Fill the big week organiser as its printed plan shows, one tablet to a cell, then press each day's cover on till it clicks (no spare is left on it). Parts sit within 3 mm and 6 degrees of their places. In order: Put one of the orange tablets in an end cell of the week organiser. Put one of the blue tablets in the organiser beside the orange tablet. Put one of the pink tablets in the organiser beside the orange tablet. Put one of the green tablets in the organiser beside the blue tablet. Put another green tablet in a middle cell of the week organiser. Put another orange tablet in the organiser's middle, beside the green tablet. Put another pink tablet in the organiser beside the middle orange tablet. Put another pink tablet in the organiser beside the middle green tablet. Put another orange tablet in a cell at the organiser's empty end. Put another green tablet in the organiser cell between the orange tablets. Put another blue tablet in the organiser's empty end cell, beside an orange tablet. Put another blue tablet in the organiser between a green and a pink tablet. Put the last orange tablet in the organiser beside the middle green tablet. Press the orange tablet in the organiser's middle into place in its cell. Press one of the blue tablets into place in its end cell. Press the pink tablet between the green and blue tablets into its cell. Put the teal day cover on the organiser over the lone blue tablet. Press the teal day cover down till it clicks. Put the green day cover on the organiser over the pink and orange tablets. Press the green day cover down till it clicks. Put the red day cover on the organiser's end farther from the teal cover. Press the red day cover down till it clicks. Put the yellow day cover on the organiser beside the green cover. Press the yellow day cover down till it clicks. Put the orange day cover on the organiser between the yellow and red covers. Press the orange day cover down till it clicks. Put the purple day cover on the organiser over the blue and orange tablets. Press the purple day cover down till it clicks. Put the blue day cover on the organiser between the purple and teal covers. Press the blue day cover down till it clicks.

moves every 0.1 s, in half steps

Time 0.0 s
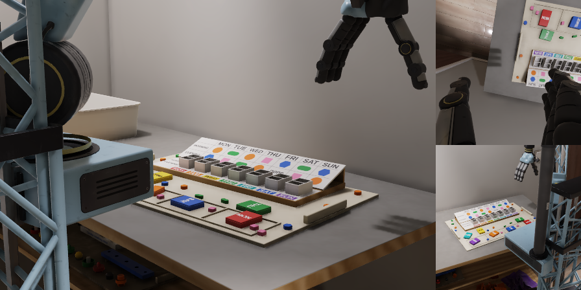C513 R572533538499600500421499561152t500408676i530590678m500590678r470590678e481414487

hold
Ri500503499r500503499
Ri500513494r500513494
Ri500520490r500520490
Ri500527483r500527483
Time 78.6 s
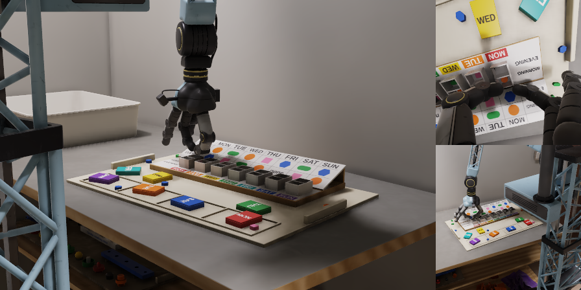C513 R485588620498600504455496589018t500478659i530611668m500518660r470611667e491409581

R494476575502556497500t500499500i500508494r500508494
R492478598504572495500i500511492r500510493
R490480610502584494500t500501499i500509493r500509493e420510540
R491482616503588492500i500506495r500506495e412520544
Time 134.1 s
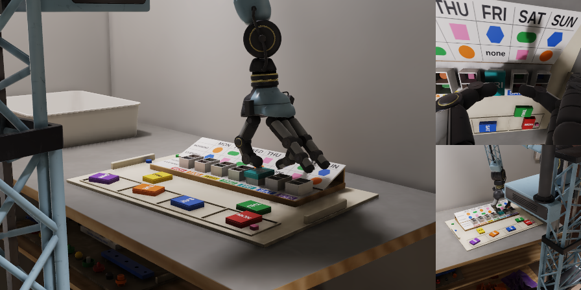C513 R528587574507599491573488433040t500467658i530622659m500530660r470624657e485409583

R506512492i500502498
R502522497
R500528500
R500534500t500499502
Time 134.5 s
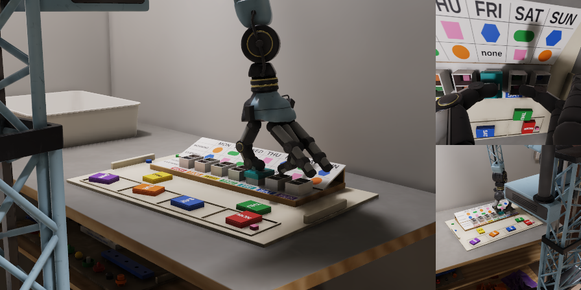C513 R529590573508599492573489432038t500469654i530624657m500530660r470625657e492410580

R502538497t500497504
R504536495t500496506
Rt500494508
Rt500494509
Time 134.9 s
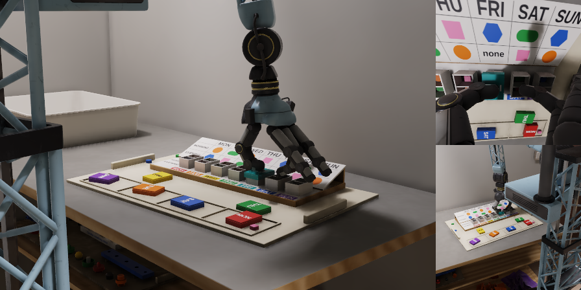C513 R528591574507600495573491432036t500471651i530624657m500530660r470625657e497410577

Rt500493510
Rt500492511
Rt500491512
R505532494492500494500t500490513
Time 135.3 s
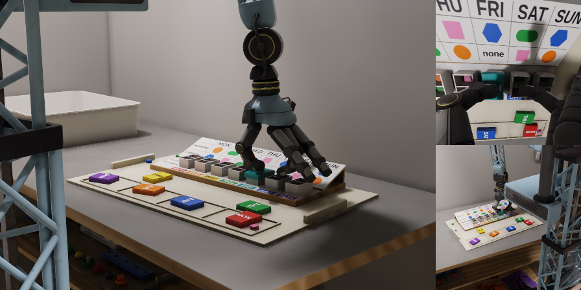C513 R528591574506600495573492432037t500471652i530624657m500530660r470625657e498409576

Rt500489514
Rt500488514
R504520495t500488514
R504496495
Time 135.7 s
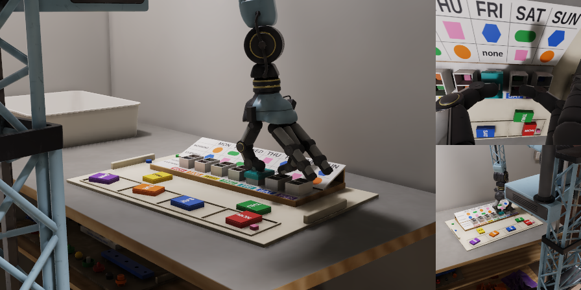C513 R529590573506600495574492433038t500469657i530624657m500530660r470625657e497409576

R500482493492506494500t500488512m500501500e430498540
R496482489494514495500t500488508e435498537
R488488479495530496500t500488506e451500529
R485492464497548498500t500493502e472502517
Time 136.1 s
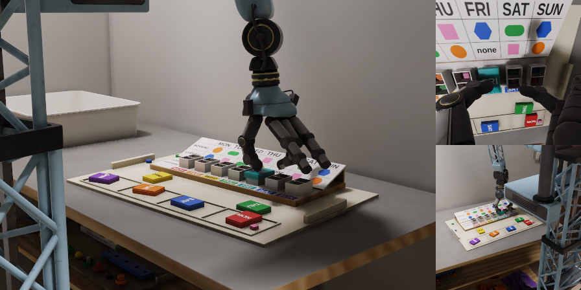C513 R528586570507599491563489423051t500457668i530624657m500531660r470625657e489407580

R483498450500564500500e490502507
R480502440500576500500t500502497e506504499
R481506436502582501500t500507494e519502492
R479510434502584501500t500509492
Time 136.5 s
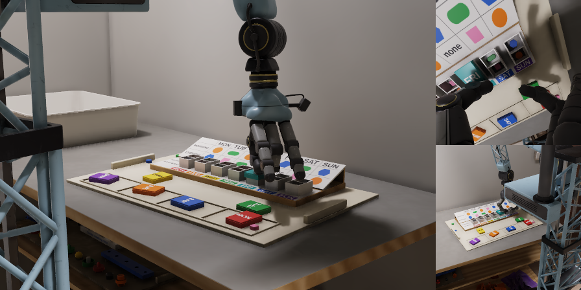C513 R524586558502600490516490402049t500459664i530624657m500531660r470625657e490407579

R479512434502584501500t500508493
R477512433502582501500t500505496
R479516437503578500500
R481518441501572498500e544516478
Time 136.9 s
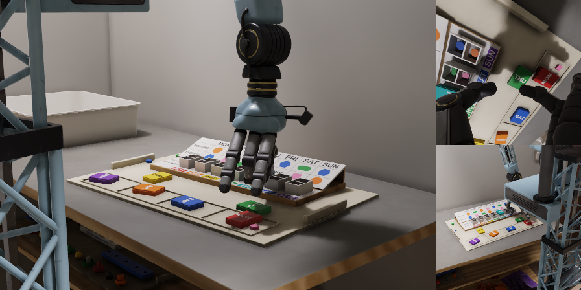C513 R520589546497600493460492409043t500466659i530624657m500531660r470625657e501407573

R483522452500560500500t500501499e526526495
R486522465500544500500e516528502
R491520478502528501500
R497516488500514500500
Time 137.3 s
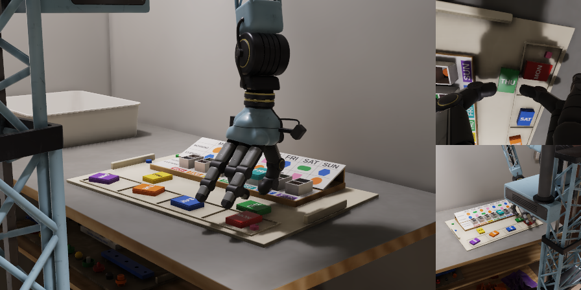C513 R518593539495600494436492424042t500466658i530624657m500531660r470625657e505412573

R498510496500506500500
hold
R500502500
hold
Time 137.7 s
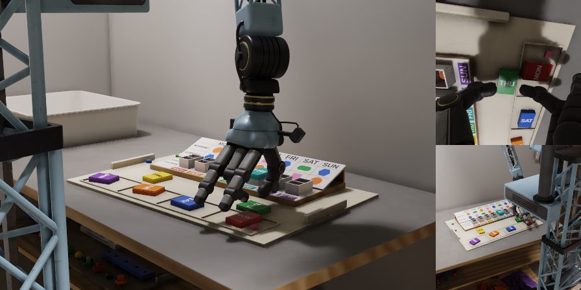C513 R517594539495600494435492425042t500466658i530624657m500531660r470625657e505414573

hold
hold
hold
hold
R502510501
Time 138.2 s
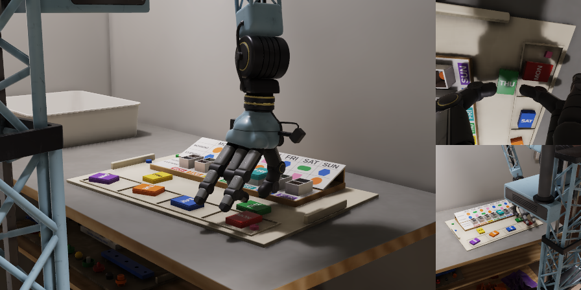C513 R517594539495600494435492424042t500466658i530624657m500531660r470625657e505414573

R502520504
R502524501500502500500
R500516500
R500508500
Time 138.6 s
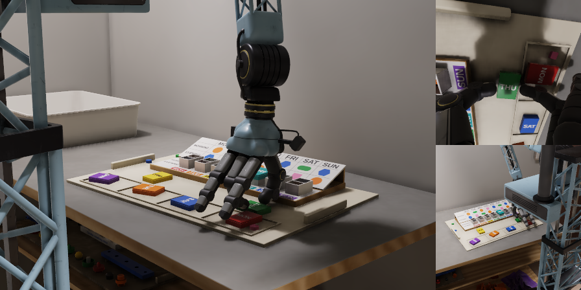C513 R518598539495600494434492425042t500466658i530624657m500531660r470625657e506418575

hold
hold
Rt500503500m500499500
Rt500506500m500495500
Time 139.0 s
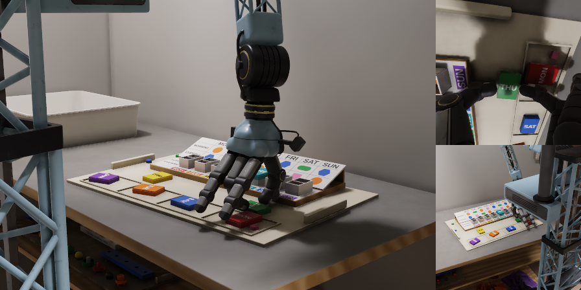C513 R518598540495600494434492425041t500467658i530624657m500531660r470625657e506419575

hold
Rt500504500m500495500
Rt500499500m500499500
Rt500500499i500496503m500497499r500496504
Ri500494505r500493506
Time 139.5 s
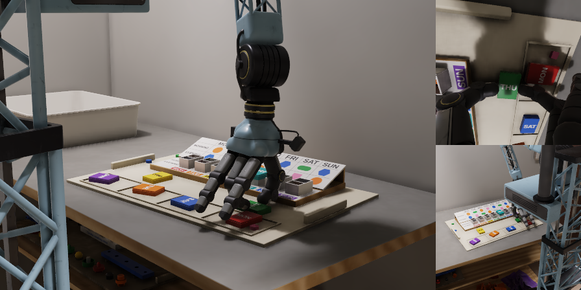C513 R518598540495600494434492425035t500470658i530623658m500528660r470624657e506418575

Rt500501499i500492506m500497499r500493506
Ri500493505
Rt500502500i500493505r500495504
Rm500497499
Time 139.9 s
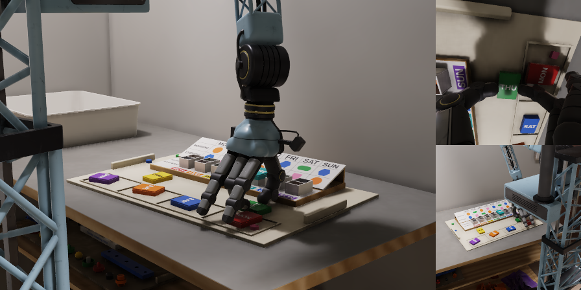C513 R518598540495600494434492425035t500470658i530614665m500528660r470617664e506419575

Ri500496503
R500490503500498500500
R501476506500494500500
R498460519500480500500
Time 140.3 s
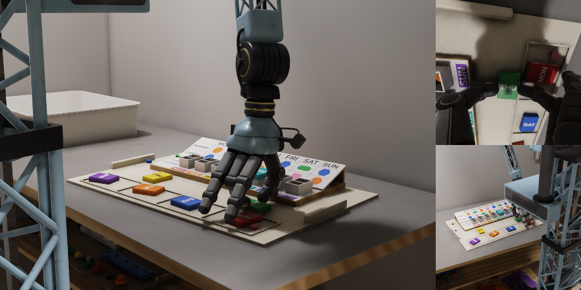C513 R518596540495600494436492424034t500470658i530611668m500527660r470614666e505416574

R496450539500462500500m500497499
R492452564500440500500
R491462583500422500500
R491474593500412500500
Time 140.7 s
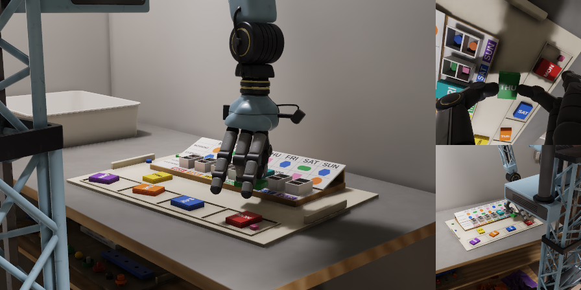C513 R517587551497600493468492405034t500470658i530611668m500527660r470614666e498406574

R490482597500410500500
R490488597498408499500
R489492599500408500500
R491496593500412500500
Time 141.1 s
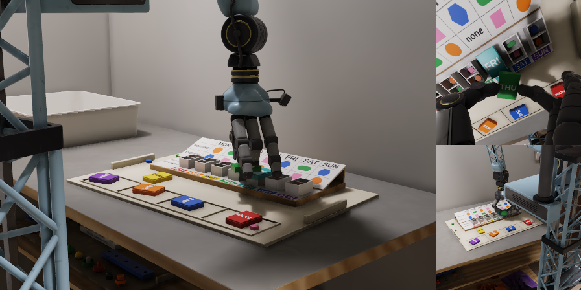C513 R515584571502600492531492405034t500470658i530610668m500527660r470614666e482404582

R492500584500420500500
R492506571501432498500
R492512554501450498500
R497514535500468500500
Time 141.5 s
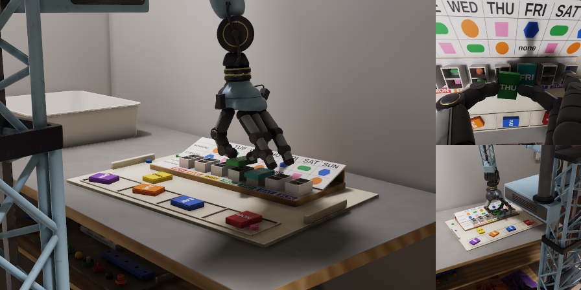C513 R513585584505600494569492428034t500470658i530610668m500527660r470614666e475406586

R501512518502484501500
R500508507502494501500
hold
hold
